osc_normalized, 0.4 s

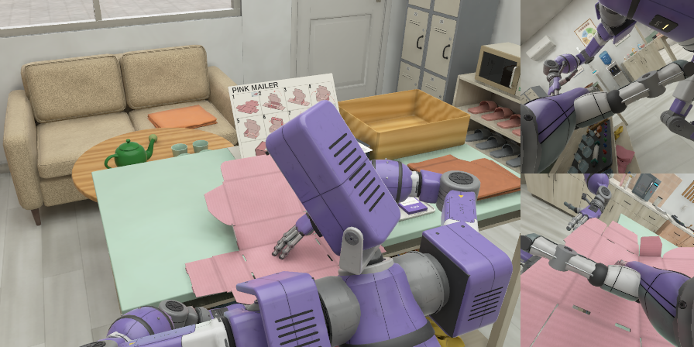R 486 -97 822, -10 -13 -99, 15 98 -15, 96, tips 122 1 31, 26 142 99, 6 157 97, -17 145 97. L 330 152 741, 0 -48 -88, 0 88 -48, 96, tips 122 -1 31, 27 -142 99, 5 -151 104, -18 -146 96. Base. Camera -485 450 1679, 81 -32 -48, -37 -93 -1

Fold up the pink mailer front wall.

[0.002, 0.003, 0.003, 0.000, 0.000, 0.000, -1.00, 0.000, 0.000, 0.000, 0.000, 0.000, 0.000, -0.027, 0.019, -0.018, -0.005, -0.018, 0.014, 0.066, 0.040, 0.351, 0.192, 0.001, 0.027, -1.00, 0.000, 0.000, 0.000, 0.000, 0.000, 0.000, 0.000, 0.000, 0.000, 0.004, -0.002, -0.005, 0.000, 0.000, 0.000]
